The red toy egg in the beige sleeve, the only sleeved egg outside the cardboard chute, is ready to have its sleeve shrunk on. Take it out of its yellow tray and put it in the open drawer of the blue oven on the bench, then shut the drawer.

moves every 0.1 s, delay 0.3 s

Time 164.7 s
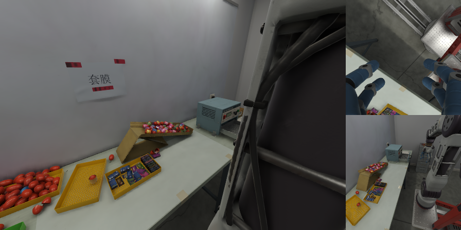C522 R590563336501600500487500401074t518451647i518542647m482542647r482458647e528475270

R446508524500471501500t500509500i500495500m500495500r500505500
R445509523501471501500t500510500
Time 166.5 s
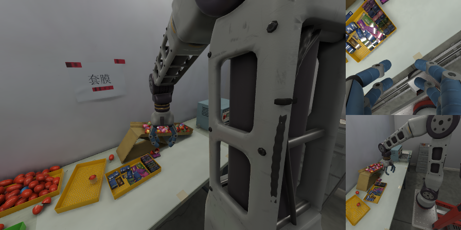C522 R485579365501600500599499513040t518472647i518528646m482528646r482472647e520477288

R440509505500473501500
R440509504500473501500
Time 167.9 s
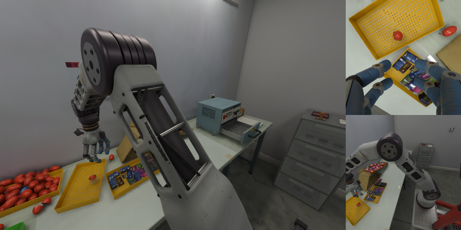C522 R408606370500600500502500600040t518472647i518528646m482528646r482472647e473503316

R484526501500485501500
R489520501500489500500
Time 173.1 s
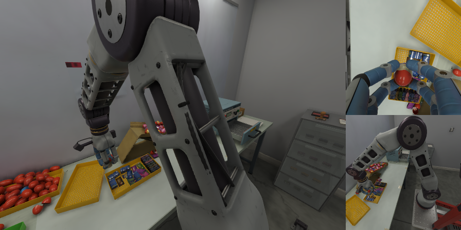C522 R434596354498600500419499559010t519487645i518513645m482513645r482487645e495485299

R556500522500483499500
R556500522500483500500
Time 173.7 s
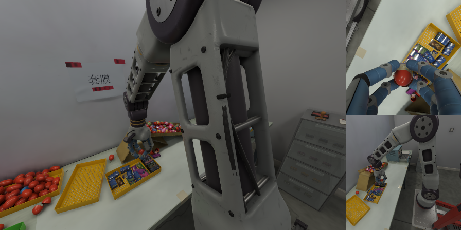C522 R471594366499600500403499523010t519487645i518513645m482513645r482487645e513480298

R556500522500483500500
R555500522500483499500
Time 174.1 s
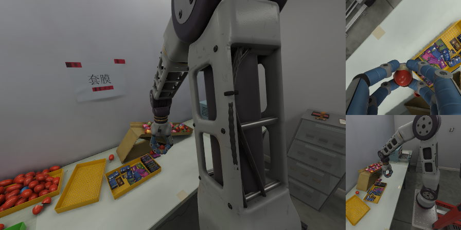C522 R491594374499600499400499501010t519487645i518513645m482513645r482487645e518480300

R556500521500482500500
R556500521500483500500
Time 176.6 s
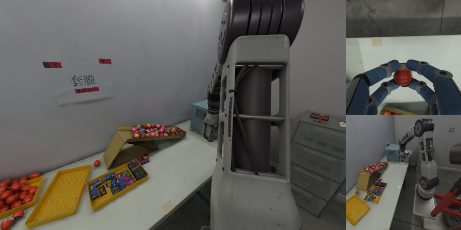C522 R554594398500600499422500438010t519487645i518513645m482513645r482487645e537487317

B501424500
B501424501
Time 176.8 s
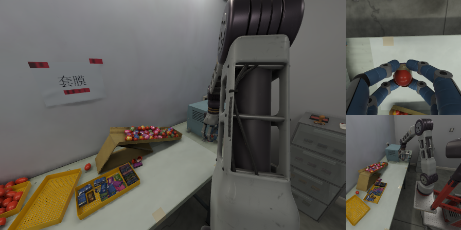C522 R554594398500600499422500438010t519487645i518513645m482512645r482487645e537487317

B500424500
B499424500
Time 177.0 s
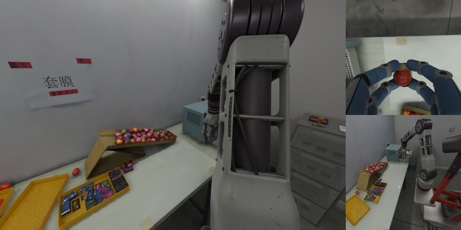C522 R554594398500600499422500438010t519487645i518513645m482512645r482487645e537487317

B500426500
B500429501
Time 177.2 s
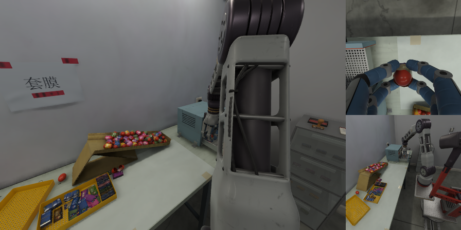C522 R554594398500600499422500438010t519487645i518513645m482512645r482487645e537487317

B500434501
B500438500
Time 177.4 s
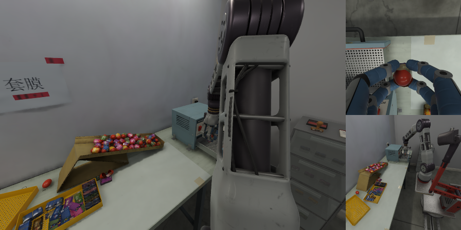C522 R554594398500600499422500438010t519487645i518513645m482512645r482487645e537487317

B500444500
B500451500
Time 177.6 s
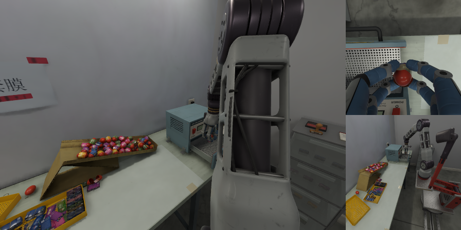C522 R554594398500600499422500438010t519487645i518513645m482512645r482487645e538487317

B500459500
B500466500
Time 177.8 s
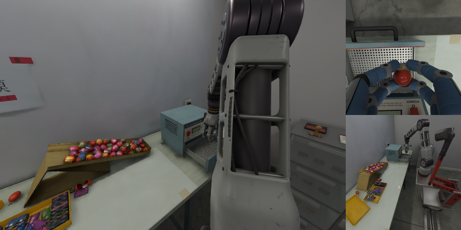C522 R554594398500600499422500438010t519487645i518513645m482512645r482487645e537487317

B500474500
B500483500
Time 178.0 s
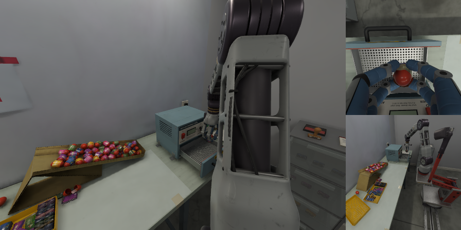C522 R553594398500600499422500438010t519487645i518513645m482512645r482487645e537487317

B500492500
hold
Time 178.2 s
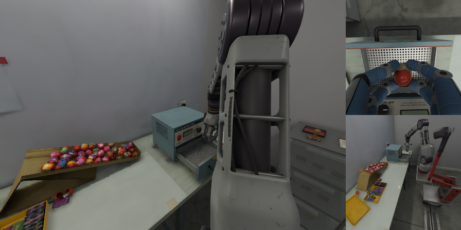C522 R553594398500600499422500438010t519487645i518513645m482512645r482487645e537487317

hold
hold
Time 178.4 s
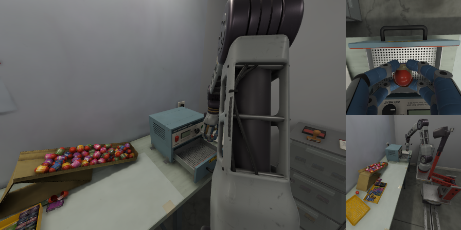C522 R553594398500600499422500438010t519487645i518513645m482512645r482487645e537487317

hold
R497504503
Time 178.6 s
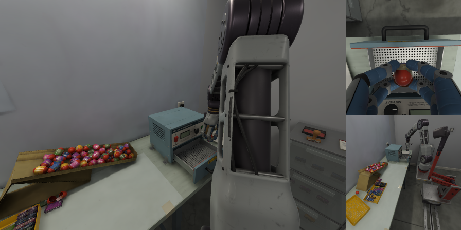C522 R554594398500600499422500438010t519487645i518513645m482512645r482487645e537487317

R493509507
R489516511
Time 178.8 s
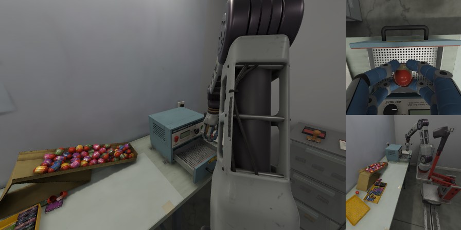C522 R554594398500600499422500438010t519487645i518513645m482512645r482487645e537487317

R487521513
R486528514501500500500
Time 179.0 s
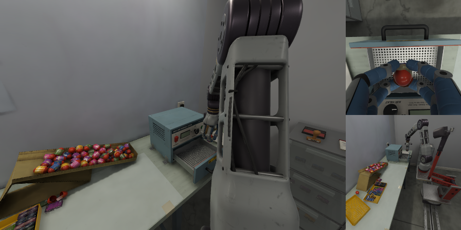C522 R552596399500600499422500438010t519487645i518513645m482512645r482487645e537487318

R487532514
R488535512
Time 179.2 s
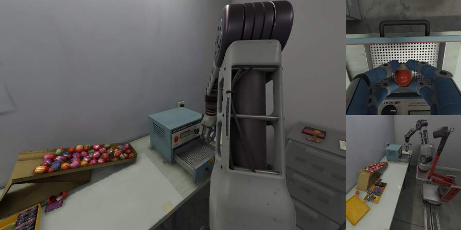C522 R550600402500600499422500438010t519487645i518513645m482512645r482487645e537489322

R491536509
R494534505
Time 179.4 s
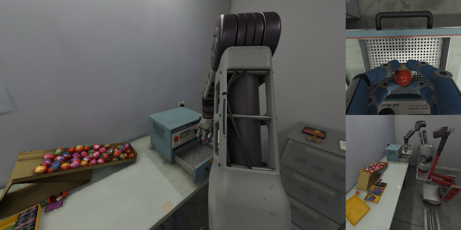C522 R548604404500600500421500438010t519487645i518513645m482512645r482487645e536491324

R497532503
R499528501
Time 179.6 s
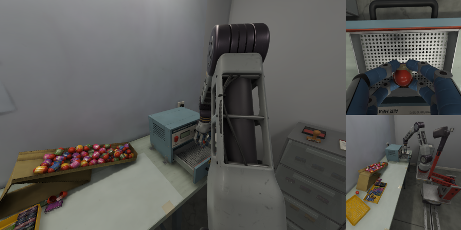C522 R545611406500600500422500438010t519487645i518513645m482512645r482487645e536493329

R500524500
R500519499
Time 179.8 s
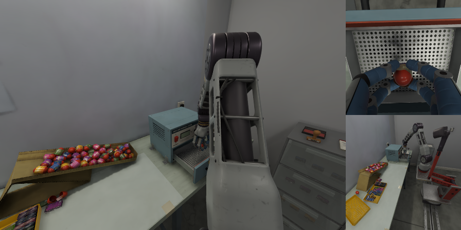C522 R544620407500600500421500438010t519487645i518513645m482512645r482487645e536498335

R500515500
R500511500
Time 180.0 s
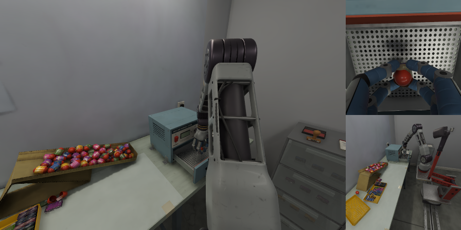C522 R544624408500600500421500438010t519487645i518513645m482512645r482487645e536499336

R500508500
hold
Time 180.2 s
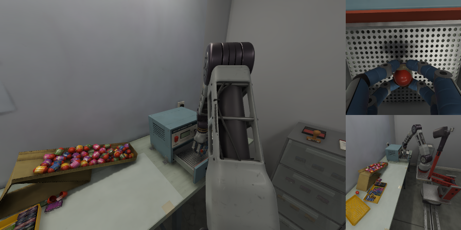C522 R544627407500600500421500438010t519487645i518513645m482512645r482487645e536501338

hold
R500500500
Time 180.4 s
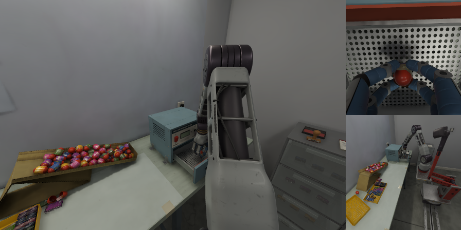C522 R544630407500600500421500438010t519487645i518513645m482512645r482487645e536502340

Ri501491497m501492497r501508497
hold
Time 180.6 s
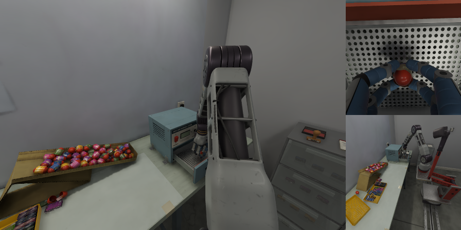C522 R544630407500600500421500438010t519487645i518513645m482512644r482487645e536502340

hold
R500502500
R500503500
R500500500
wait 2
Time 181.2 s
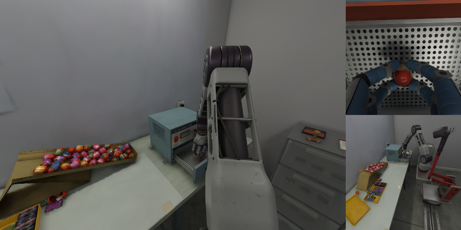C522 R544630408500600500421500438010t519487645i518512645m482512645r482487645e536502340

hold
Ri501492496m501492497r501508497
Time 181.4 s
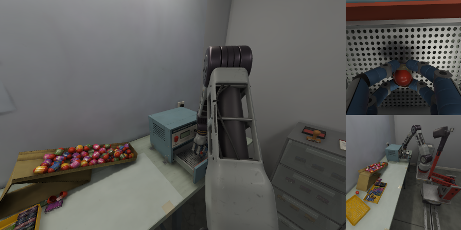C522 R544630407500600500421500438010t519487645i518512645m482512645r482487645e536502340

Ri501492496m501492497r501508497
Rt499504498i501493497m501493497r501507497
R499500500t500502499i500497499m500497499r500503499
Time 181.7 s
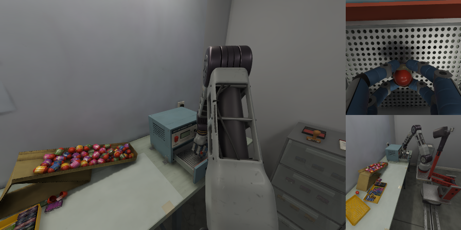C522 R544630407500600500421500438010t519487645i518512645m482512645r482487645e536502340

Rt501500500i500500501m500501500r500499500
Rt500499500i500501500
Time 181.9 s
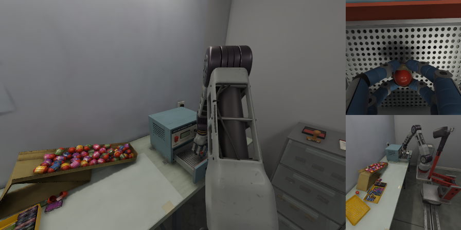C522 R544630407500600500421500438010t519486645i518512644m482512645r482487645e536502340

Ri500501500m500501500
Rt499499500i500501500m500501500r500499500
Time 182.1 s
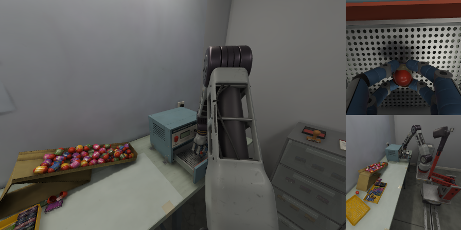C522 R544630407500600500421500438011t519486645i518513645m482513645r482486645e536502340

Rt500498500i500502500m500502500r500498500
Rt500493500i500508500m500507500r500492500
